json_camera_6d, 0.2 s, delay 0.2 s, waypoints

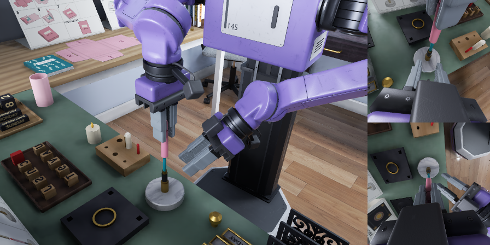R -39 19 600, -2 83 55, 68 -39 62, 14. L 10 88 660, -74 63 23, -21 -55 81, 32. Base. Camera 528, 3 -83 -55
{"right": {"position": [-0.039, 0.019, 0.600], "rotation": [-0.731, -0.391, 0.560, 0.682, -0.389, 0.619], "gripper": 0.014}, "left": {"position": [0.010, 0.088, 0.660], "rotation": [-0.634, -0.556, -0.538, -0.210, -0.545, 0.812], "gripper": 0.032}, "base": [0.000, 0.000, 0.000]}

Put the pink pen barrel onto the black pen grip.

{"right": {"position": [-0.041, 0.048, 0.620], "rotation": [-0.731, -0.391, 0.560, 0.682, -0.389, 0.619], "gripper": 0.000}, "left": {"position": [-0.027, 0.117, 0.670], "rotation": [-0.633, -0.556, -0.539, -0.211, -0.546, 0.811], "gripper": 0.032}, "base": [0.000, 0.000, 0.000]}
